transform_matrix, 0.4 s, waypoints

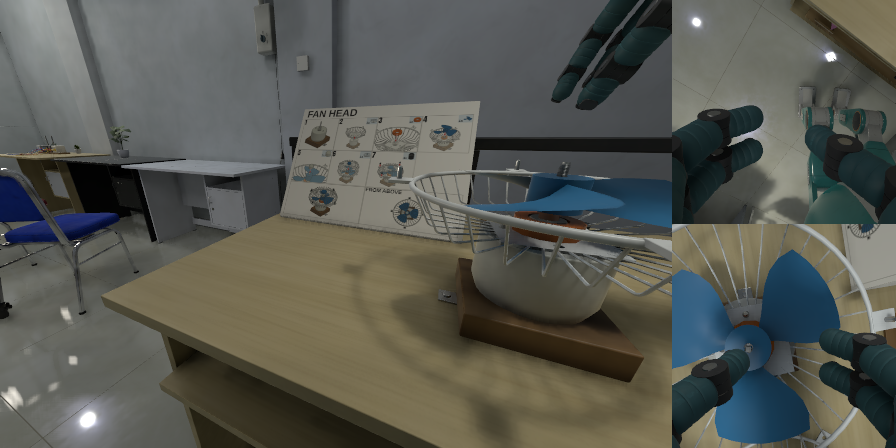R 405 -269 237, 31 19 -93, 78 -61 14, 43, tips 0 -30 146, 12 30 146, -12 30 146. L 350 254 295, 0 0 -100, 1 -100 0, 25, tips 0 22 145, 12 -21 146, -12 -21 146. Base. Camera 188 -11 195, 93 -11 -34, -12 -99 0
right matrix: 0.540 0.784 0.308 0.405 0.774 -0.605 0.185 -0.269 0.331 0.138 -0.933 0.237; gripper: 0.043; thumb: 0.000 -0.030 0.146; index: 0.012 0.030 0.146; middle: -0.012 0.030 0.146
left matrix: 1.000 0.007 -0.003 0.350 0.007 -1.000 0.001 0.254 -0.003 -0.001 -1.000 0.295; gripper: 0.025; thumb: 0.000 0.022 0.145; index: 0.012 -0.021 0.146; middle: -0.012 -0.021 0.146
base: 0.000 0.000 0.000

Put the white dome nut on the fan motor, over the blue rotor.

right matrix: 0.962 0.129 0.240 0.487 0.147 -0.987 -0.059 -0.339 0.230 0.092 -0.969 0.227; gripper: 0.035; thumb: 0.000 -0.030 0.145; index: 0.012 0.028 0.146; middle: -0.012 0.028 0.146
left matrix: 1.000 0.013 -0.005 0.351 0.013 -1.000 -0.003 0.255 -0.005 0.003 -1.000 0.293; gripper: 0.026; thumb: 0.000 0.021 0.146
base: 0.000 0.000 0.001
